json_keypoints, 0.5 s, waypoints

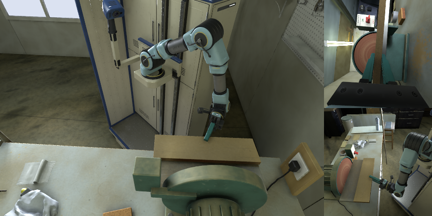R 698 -292 188, 35 -94 1, 1 0 -100, 19. Camera 918 -756 842, -52 49 -70, 67 74 2
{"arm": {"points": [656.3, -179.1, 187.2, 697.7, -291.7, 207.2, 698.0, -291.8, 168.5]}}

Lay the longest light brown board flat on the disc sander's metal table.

{"arm": {"points": [656.4, -179.5, 184.6, 698.0, -291.9, 215.4, 698.3, -292.1, 155.0]}}
